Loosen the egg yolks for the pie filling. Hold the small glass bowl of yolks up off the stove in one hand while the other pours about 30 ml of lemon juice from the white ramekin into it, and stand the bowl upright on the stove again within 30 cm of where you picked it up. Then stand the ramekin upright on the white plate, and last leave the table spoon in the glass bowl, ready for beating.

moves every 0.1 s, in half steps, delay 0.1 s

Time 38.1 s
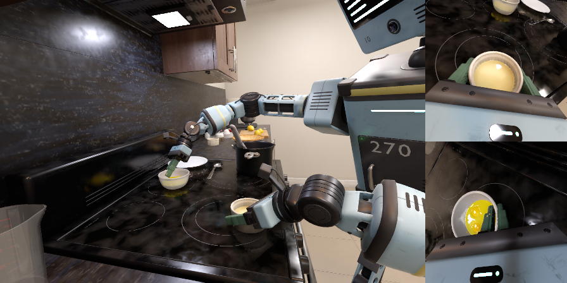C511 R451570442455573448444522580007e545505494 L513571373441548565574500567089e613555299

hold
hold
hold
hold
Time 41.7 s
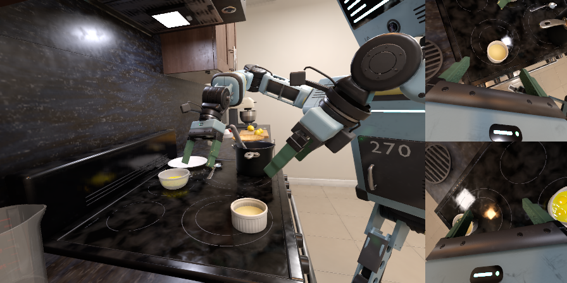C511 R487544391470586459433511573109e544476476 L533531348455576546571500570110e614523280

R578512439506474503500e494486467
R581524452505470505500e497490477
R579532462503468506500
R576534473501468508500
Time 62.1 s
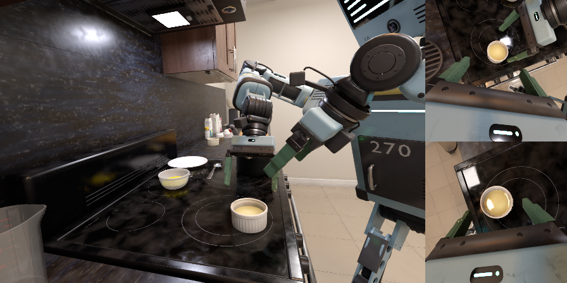C511 R521555373481587454407500538109e541475467 L533531348455576546571500570110e614523280

hold
hold
hold
hold
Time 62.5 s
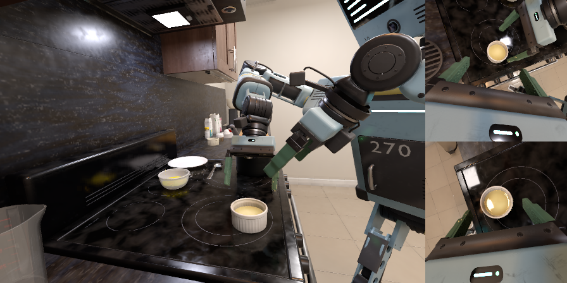C511 R521555373481587454407500538109e541475467 L533531348455576546571500570110e614523280

hold
hold
hold
hold
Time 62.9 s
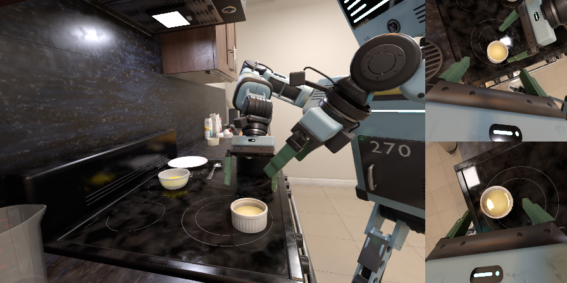C511 R521555373481587454407500538109e541475467 L533531348455576546571500570110e614523280

hold
hold
hold
hold
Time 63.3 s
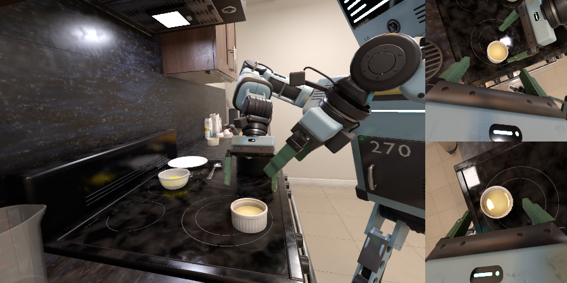C511 R521555373481587454407500538109e541475467 L533531348455576546571500570110e614523280

hold
hold
hold
hold
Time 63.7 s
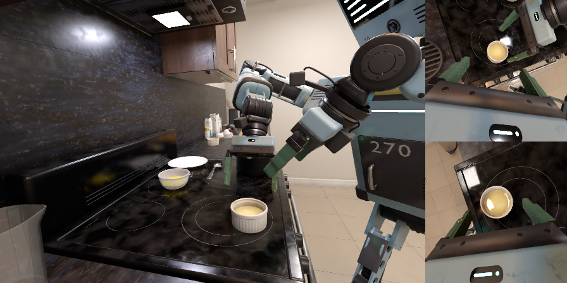C511 R521555373481587454407500538109e541475467 L533531348455576546571500570110e614523280

hold
hold
hold
hold
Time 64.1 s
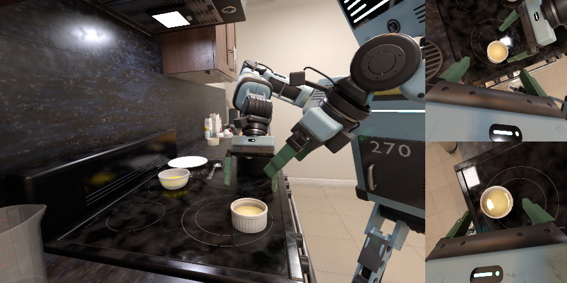C511 R521555373481587454407500538109e541475467 L533531348455576546571500570110e614523280

hold
hold
hold
hold
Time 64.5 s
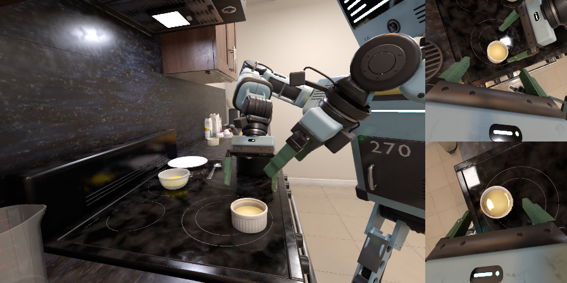C511 R521555373481587454407500538109e541475467 L533531348455576546571500570110e614523280

hold
hold
hold
hold
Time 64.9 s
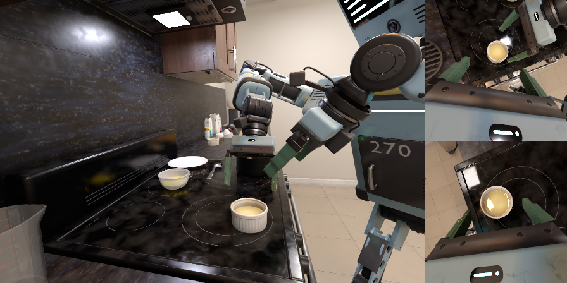C511 R521555373481587454407500538109e541475467 L533531348455576546571500570110e614523280

hold
hold
hold
hold
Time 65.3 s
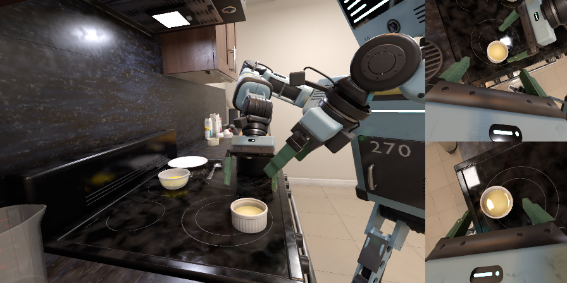C511 R521555373481587454407500538109e541475467 L533531348455576546571500570110e614523280

hold
hold
hold
hold
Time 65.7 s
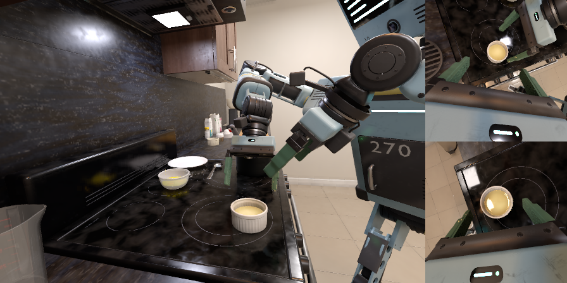C511 R521555373481587454407500538109e541475467 L533531348455576546571500570110e614523280

hold
hold
hold
hold
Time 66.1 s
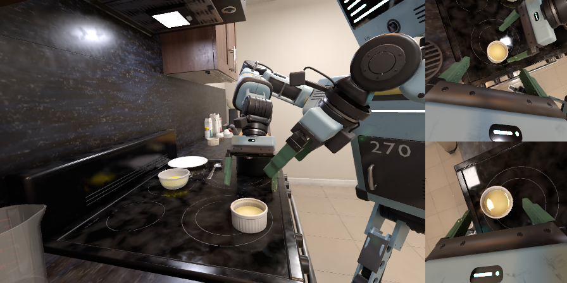C511 R521555373481587454407500538109e541475467 L533531348455576546571500570110e614523280

hold
hold
hold
hold
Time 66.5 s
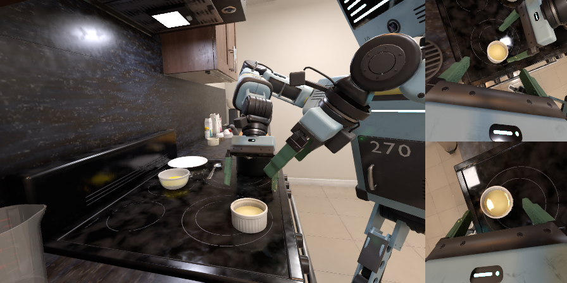C511 R521555373481587454407500538109e541475467 L533531348455576546571500570110e614523280

hold
hold
hold
hold
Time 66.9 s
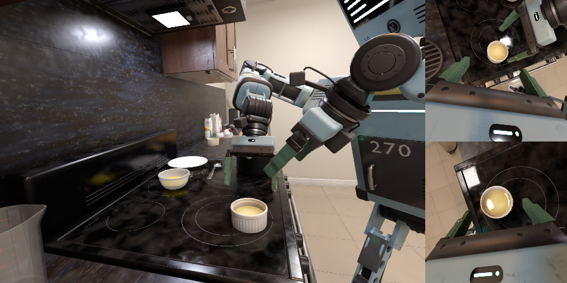C511 R521555373481587454407500538109e541475467 L533531348455576546571500570110e614523280

hold
hold
hold
hold
